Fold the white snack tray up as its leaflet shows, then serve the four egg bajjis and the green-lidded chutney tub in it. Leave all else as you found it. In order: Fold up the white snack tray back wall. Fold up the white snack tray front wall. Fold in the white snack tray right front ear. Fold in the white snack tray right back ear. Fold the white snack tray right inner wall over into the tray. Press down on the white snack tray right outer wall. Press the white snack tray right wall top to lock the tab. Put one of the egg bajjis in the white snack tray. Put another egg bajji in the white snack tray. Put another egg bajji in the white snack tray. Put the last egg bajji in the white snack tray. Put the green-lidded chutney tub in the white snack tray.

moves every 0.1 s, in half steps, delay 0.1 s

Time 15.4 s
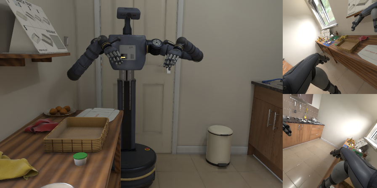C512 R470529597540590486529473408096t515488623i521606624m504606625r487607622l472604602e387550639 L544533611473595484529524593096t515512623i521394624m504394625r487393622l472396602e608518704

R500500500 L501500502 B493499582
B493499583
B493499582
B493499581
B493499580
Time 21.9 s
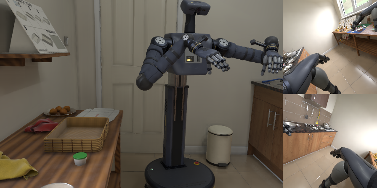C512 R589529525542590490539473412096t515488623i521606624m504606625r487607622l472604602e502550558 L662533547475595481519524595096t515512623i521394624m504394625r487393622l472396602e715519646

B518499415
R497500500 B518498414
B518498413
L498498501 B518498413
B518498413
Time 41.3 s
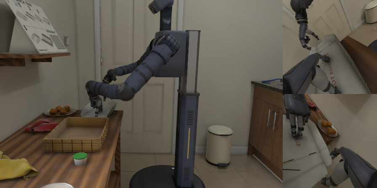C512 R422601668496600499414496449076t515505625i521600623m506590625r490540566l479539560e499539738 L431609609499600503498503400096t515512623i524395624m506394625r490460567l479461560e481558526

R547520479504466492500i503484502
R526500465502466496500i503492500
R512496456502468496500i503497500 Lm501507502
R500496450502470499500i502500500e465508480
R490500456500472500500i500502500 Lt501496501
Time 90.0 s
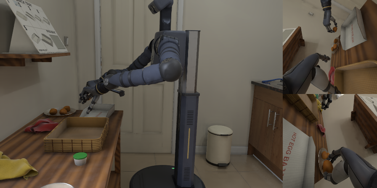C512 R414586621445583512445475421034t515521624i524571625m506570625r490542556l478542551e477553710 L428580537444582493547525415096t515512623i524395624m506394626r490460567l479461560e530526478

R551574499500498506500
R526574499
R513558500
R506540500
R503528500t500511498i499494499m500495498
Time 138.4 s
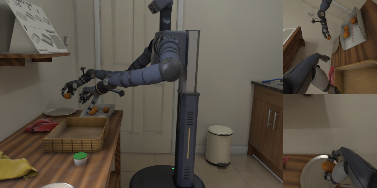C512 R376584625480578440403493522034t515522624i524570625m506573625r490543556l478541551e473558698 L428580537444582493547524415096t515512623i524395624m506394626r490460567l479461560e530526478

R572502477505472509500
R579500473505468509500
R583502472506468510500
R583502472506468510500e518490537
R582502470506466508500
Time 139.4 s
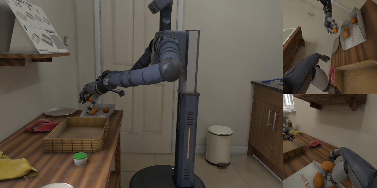C512 R418585610499583444409476466035t515521625i524569625m506572624r490543556l478541551e484556714 L428580537444582493547525415096t515512623i524395624m506394626r490460567l479461560e530526478

R575512474508468509500 L507500471497494500500t500483501i500515501m500512499
R564526477506470508500 L513500444494488500500t500485501i500514501m500511500
R547550481504482505500 L518500422493482498500t500494500i500504500m500512500
R532568489 L521502412493478498500t500498500i500503500m500505500
R517556496 L516502426494482500500t500499500m500505500
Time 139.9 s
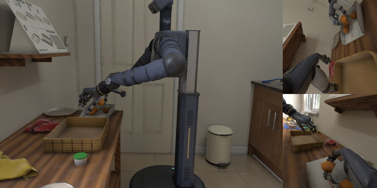C512 R437591604507586449423472443035t515521625i524569625m506572624r490543556l478541551e485556716 L430580526445582485554522419074t515496624i524409626m506406625r490460567l479461560e534518476

R504530499 L511500451497488500500t500493500i500502500m500501500r500500499l500500499
R500520500 L506500461497490500500t500499500m500502500e497454497
R502518499 L508500462496492498500e489448496
R503516500 L508500460496492498500e490448498
R503516500e502502499 L515502446496486498500l500500501e498454501
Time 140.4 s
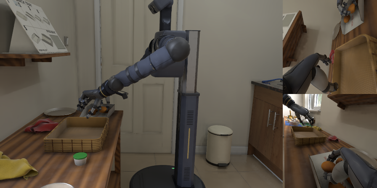C512 R439601603507586449423473443035t515521625i524569625m506572624r490543556l478541551e488560714 L433580511448582476564518425068t515494624i524411626m506411625r490460566l479461559e535504474

R502518499i499495499m500494498 L518500428496482498500e511458501
R502514499t501507499i499497499m500497499 L519498414494480500500e515466503
R500506500t500499500i501500500m500501500 L522502408493480498500
R500480500t500498500i500501500m500501500 L523502405493478498500
R498446501t500501500 L523502403493476498500
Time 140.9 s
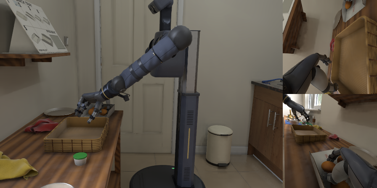C512 R440605603507586449423473443036t515520625i523570625m506573625r490543556l478541551e489561713 L438581491454581464575514435069t515495624i524411626m506411625r490460566l479461560e537494475

R496422511t500499500i500502500m500501500 L523508403493478498500
R492412525t500496500i500507500m500505500r500499502l500499501 L523514405492478499500
R484428550t500489500i500514500m500512501r500498503l500499503 L519522411492478499500
R476456577m500509501r500497504l501498506 L518528419493480498500
R469476597t500494500r500499506 L516526435495484497500
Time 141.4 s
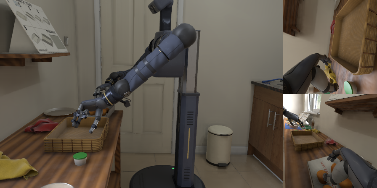C512 R438587608507586449423472443048t515515625i524577626m506579625r490542558l478541552e486552720 L444583464464579450587509451069t515495624i524411626m506411625r490460566l479461560e541493475

R468484602499498498500m500501500e508408569 L512520448496486498500
R468484602r500500504l500500503 L509514467497490500500
R467484601l500500502
R469486597r500500502l500500502
R471486590
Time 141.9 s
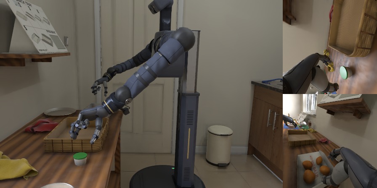C512 R429581635507586449423473443061t515509625i523584625m506584626r490540565l479539559e489530737 L447588452470578445592507461069t515495624i524411626m506411625r490460566l479461560e540496475

R476488575r500500501 L500500500
R482492559
R490494537
R496496514
hold
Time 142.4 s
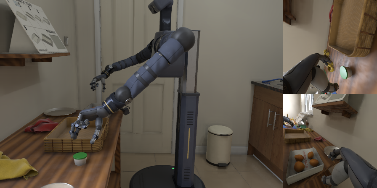C512 R424579654508586449423473443061t515509625i523584625m506584625r490540566l479539559e496525743 L447588452470578445592507461069t515495624i524411626m506411625r490460566l479461560e540496475

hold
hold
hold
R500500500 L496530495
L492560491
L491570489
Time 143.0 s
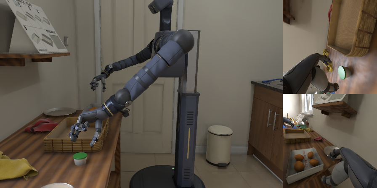C512 R424578654508586449423473443061t515509625i523584625m506584625r490540566l479539559e496525743 L446593452470578445592507461069t515495624i524411626m506411625r490460566l479461560e539498475

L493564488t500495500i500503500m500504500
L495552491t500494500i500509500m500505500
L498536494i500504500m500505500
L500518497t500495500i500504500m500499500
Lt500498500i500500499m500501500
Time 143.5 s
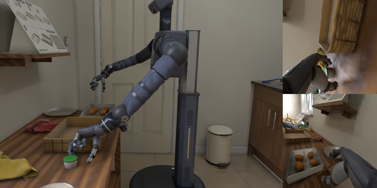C512 R423578654508586449423473443061t515509625i523584625m506584625r490540566l479539559e496525743 L445607449470578445592507461058t515489624i524417626m506416625r490460566l479461560e534511475

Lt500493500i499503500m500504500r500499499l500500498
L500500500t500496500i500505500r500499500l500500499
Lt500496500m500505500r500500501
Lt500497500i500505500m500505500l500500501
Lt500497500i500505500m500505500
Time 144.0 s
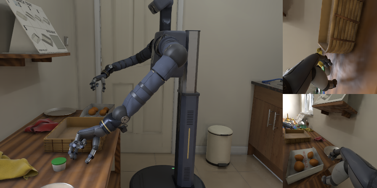C512 R423578654508586449423473443061t515509625i523584625m506584625r490540566l479539559e496525743 L445607449470578445592507461047t515483624i524422625m506421625r490460566l479461559e533512475

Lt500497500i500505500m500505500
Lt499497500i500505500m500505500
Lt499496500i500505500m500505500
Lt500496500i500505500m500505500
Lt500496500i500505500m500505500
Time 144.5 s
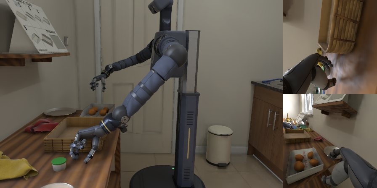C512 R423578654508586449423473443061t515509625i523584625m506584625r490540566l479539559e496525743 L445607449470578445592507461034t515478624i524430625m506429625r490460566l478461560e533512475

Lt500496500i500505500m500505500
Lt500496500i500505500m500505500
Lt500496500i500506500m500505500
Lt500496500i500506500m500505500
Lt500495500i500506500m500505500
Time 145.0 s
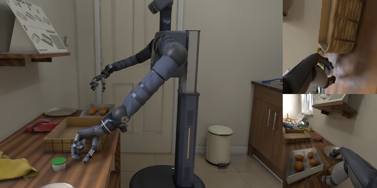C512 R423578654508586449423473443061t515509625i523584625m506584625r490540566l479539559e496525743 L445607449470578445592507461020t515472624i524439626m506437625r490460566l478461560e533512475

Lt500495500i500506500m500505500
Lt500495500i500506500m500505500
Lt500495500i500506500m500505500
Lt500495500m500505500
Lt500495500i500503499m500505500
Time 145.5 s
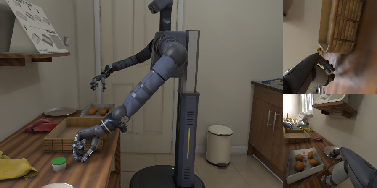C512 R423578654508586449423473443061t515509625i523584625m506584625r490540566l479539559e496525743 L445607449470578445592507461004t515465624i524447626m506445625r490460566l478461560e533512475

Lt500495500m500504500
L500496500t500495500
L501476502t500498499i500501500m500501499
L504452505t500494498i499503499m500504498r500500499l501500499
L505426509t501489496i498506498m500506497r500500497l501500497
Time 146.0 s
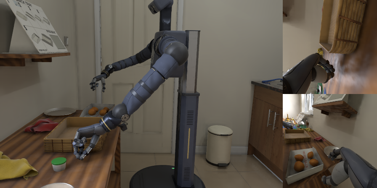C512 R423578654508586449423473443061t515509625i523584625m506584625r490540566l479539559e496525743 L445603449470578445592507461000t515460624i524449625m506449625r490460566l478461560e534510475

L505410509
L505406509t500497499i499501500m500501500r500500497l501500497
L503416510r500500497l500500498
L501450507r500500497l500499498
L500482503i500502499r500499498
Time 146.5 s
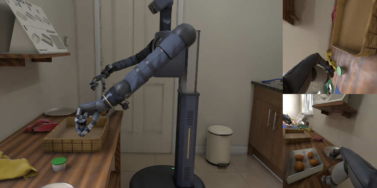C512 R423578654508586449423473443061t515509625i523584625m506584625r490540566l479539559e496525743 L446581452470578444592507461000t515459624i523450626m507450625r491460562l479461555e541493475

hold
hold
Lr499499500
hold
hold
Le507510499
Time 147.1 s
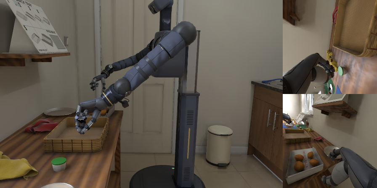C512 R423578654508586449423473443061t515509625i523584625m506584625r490540566l479539559e496525743 L446580452470578445592507461000t515459624i524450625m507450625r490459561l479460555e541491475

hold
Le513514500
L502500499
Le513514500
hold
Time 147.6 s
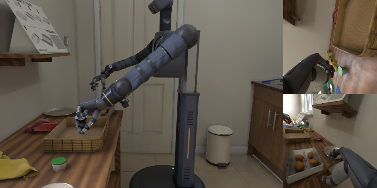C512 R423578654508586449423473443061t515509625i523584625m506584625r490540566l479539559e496525743 L446580452470578445592507461000t515459624i524450625m507450625r490459561l479460555e543493475

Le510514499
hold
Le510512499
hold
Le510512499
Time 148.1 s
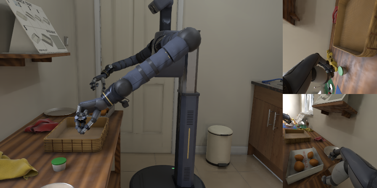C512 R423578654508586449423473443061t515509625i523584625m506584625r490540566l479539559e496525742 L446581452471578445592507461000t515459624i524450625m507450625r490459561l479460555e546497475

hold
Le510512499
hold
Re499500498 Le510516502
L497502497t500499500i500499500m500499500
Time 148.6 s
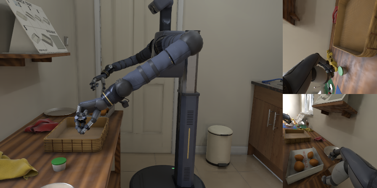C512 R423578654508586449423473443061t515509625i523584625m506584625r490540566l479539559e496525743 L446580452470578445592507461000t515459624i524450625m507450625r490459561l479460555e548500475

L489506493t500513501i503486502m501485502r500500502l500500502
L488512492502502499500t500529501i501470501m501474501l501502503
L484510490t500534500i500470500m499469500r500500502l501502503
L485510489502500499500i498476499m499476499r500500502l500501503
L485510489503500500500i498487499m499486499r500500502
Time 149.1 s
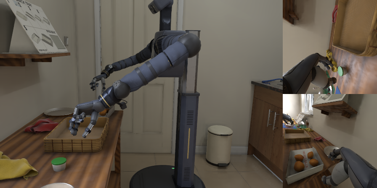C512 R423578654508586449423473443061t515509625i523584625m506584625r490540566l479539559e496525742 L444582450470578445591507460044t515484626i525424627m507426626r490459563l479461557e545502475

L487510487504500499500i499494499r500500502
L485510489
L485510489502500499500r500501501
L484508487502500499500r500501501
L485510489503500497500
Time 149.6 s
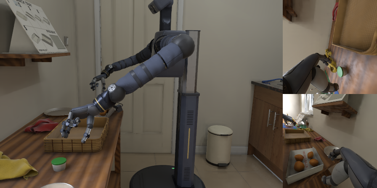C512 R423578654508586449423473443061t515509625i523584625m506584625r490540566l479539559e496525742 L440585447471580447592507460069t515495624i524411625m506412626r490459565l478461559e539503474

L485510489
Re501500502 L485508489e484512500
L486508486503502497500e488518502
R503502500500500500500 L487512487e487522500
Re503500500 L484506484504502499500e483518501
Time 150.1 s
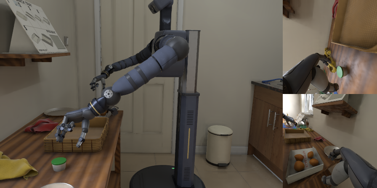C512 R424579654508586449423473443061t515509625i523584625m506584625r490540566l479539559e496525742 L436589444473581448592506461069t515495624i524411625m506412626r490460566l478461559e534506474

R500500500 L481510487506502500500
L484514487504502499500
L483512489
L485510489502500499500
L487508490503500500500
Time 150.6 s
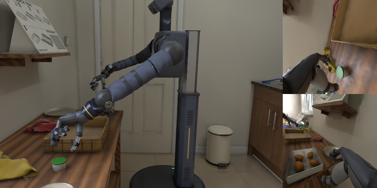C512 R423578654507586449423472443061t515509625i523584625m506584625r490540566l479539559e497525743 L432591441473583451592507460069t515495624i524411625m506412626r490460566l478461559e530510475

hold
L499502498
hold
hold
L499516498502504499500
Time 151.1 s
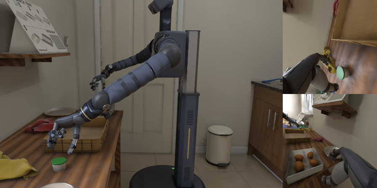C512 R423578654507586449423472443061t515509625i523584625m506584625r490540566l479539559e497525743 L430593439473584452592507460069t515495624i524411625m506412626r490460566l478461559e528513475

L497534497502510499500
L496542495502510499500
L496540495502508499500
L495534497e489542512
L497528497
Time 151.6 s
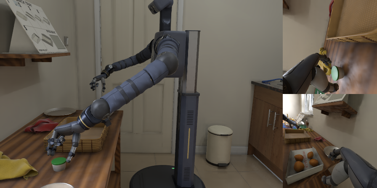C512 R423578654507586449423472443061t515509625i523584625m506584625r490540566l479539559e497525743 L429601439471585455589507454069t515495624i524411625m506412626r490460566l478461559e525520477

L500524497500500500500
L497520497
L499514498
hold
hold
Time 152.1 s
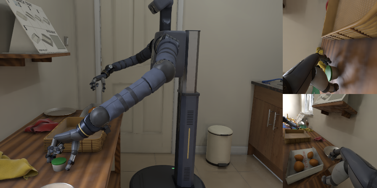C512 R423578654507586449423472443061t515509625i523584625m506584625r490540566l479539559e497525743 L428607438470585456588507454069t515495624i524411625m506412626r490460566l478461559e523528479

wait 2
Lt500496500i500504500m500504500
Lt500495500i500505500m500505500
Li500505500m500505500
Lt500496500i500505500m500505500
Lt500496500i500505500m500505500
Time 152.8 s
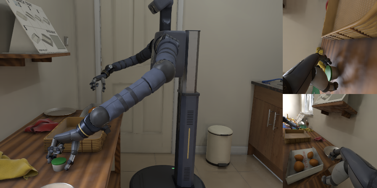C512 R423578654507586449423472443061t515509625i523584625m506584625r490540566l479539559e497525743 L428607438470585456589507454059t515491624i524417625m506417626r490460566l478461559e523527479

Lt500496500i500505500m500505500
Lt500496500i500505500m500506500
Lt500496500i500505500m500506500
Lt500496500i500505500m500506500
Lt500496500i500505500m500506500
